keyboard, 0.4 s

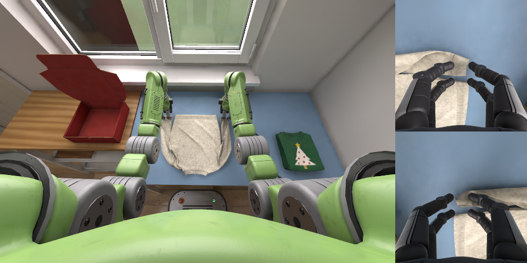R 161 700 481, 0 100 0, 0 0 -100, 26, tips 18 -21 146, 18 21 147, -18 21 147, -18 -21 146. L -178 702 485, 0 100 0, 0 0 100, 26, tips 19 21 146, 18 -21 147, -18 -21 146, -18 21 146. Base. Head 0 62. Camera 743, 0 88 47, 100 0 0

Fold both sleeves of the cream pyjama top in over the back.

R> d6 f21 s7 L> f20 s1 j1
